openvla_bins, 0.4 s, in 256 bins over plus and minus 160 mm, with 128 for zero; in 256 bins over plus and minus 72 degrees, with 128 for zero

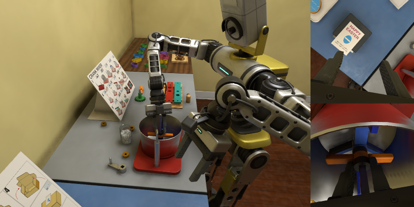R 22 120 968, 9 99 8, 98 -10 16, 26. L 78 151 537, -37 83 41, -39 -54 74, 64. Base. Camera 705, 0 -86 -52

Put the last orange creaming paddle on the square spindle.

128 127 128 128 128 128 149 128 128 128 128 128 128 149 128 128 128
